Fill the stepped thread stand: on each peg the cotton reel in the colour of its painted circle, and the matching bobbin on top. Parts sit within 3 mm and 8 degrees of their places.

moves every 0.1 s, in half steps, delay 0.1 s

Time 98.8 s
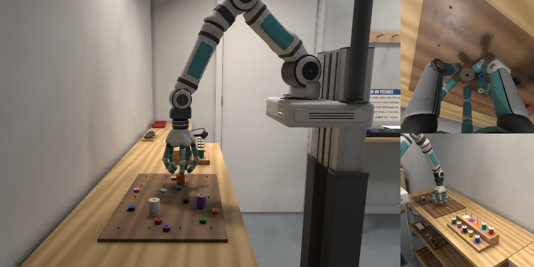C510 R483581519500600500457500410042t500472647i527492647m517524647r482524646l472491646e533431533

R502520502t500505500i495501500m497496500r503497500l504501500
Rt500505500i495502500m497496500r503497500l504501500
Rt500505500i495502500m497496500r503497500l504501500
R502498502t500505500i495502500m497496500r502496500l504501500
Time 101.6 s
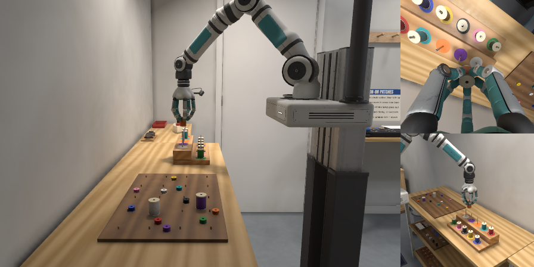C510 R479543625500600500457499410025t500481646i518495646m512517646r487518646l479493646e549422580

R500490596
R502518576
R501540552r510488492l513506493
R501542526
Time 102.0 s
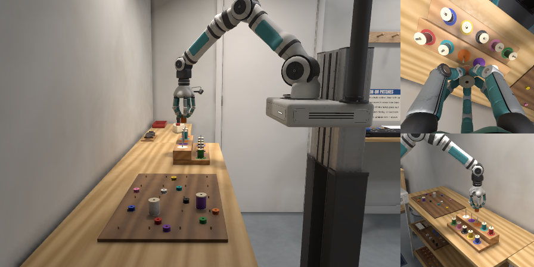C510 R479547642500600499457499410025t500481646i518495646m512517646r487518646l479493646e546429589

R502532508
R502516498
hold
hold
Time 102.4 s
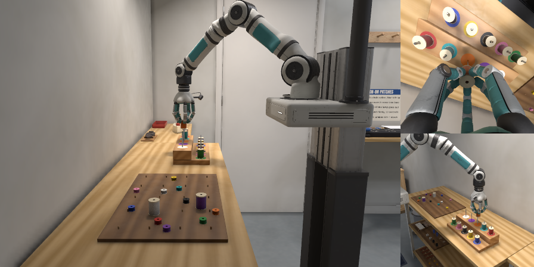C510 R479552644500600500457500410025t500481646i518494646m512517646r487518646l479493646e545431591

hold
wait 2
R502498496
hold
R504498496
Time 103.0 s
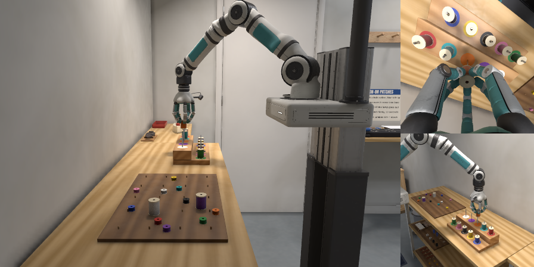C510 R479552643500600500457500410025t500481646i518494646m512517646r487518646l479493646e545431591

Rm489490493
hold
hold
R502504500
R504510498
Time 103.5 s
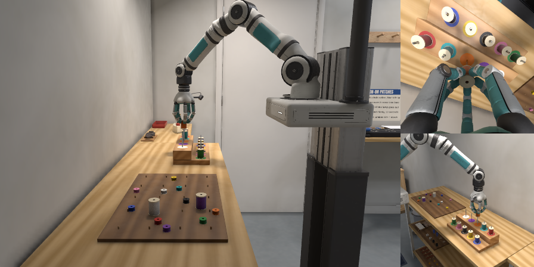C510 R479552643500600500457500410025t500481646i518495646m512517646r487518646l479493646e545431591

R504514498
R504518498
R504526500
R502534500
